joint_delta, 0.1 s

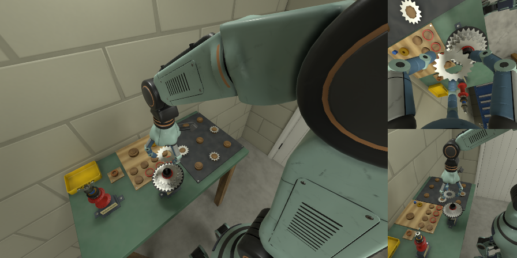R joints -8 -5 119 3 54 -123, 352 61 203, 4 7 -100, -62 78 3, 69, tips 0 -41 147, 37 22 147, -38 22 147. Torso joints 262. Base. Camera 39 163 645, 57 -40 -71, -58 -82 0

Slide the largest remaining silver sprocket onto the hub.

R464483552505467541485t500504500i495497499m504497500
